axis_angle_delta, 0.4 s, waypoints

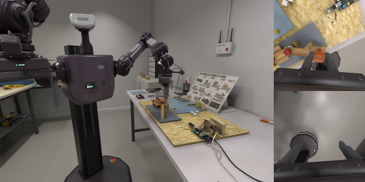R 425 -324 298, 0 0 -100, 0 -100 0, 110. L 377 336 185, 0 0 -100, 43 -90 0, 33. Base. Camera 847 -339 410, -72 66 -23, 68 73 -3

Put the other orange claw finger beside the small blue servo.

right position: 0.0 0.0 0.0
left position: 0.1 0.0 -1.0; rotation: -0.01 -1.00 -0.04 0.1; gripper: 0.0
base: 0.0 0.0 0.0
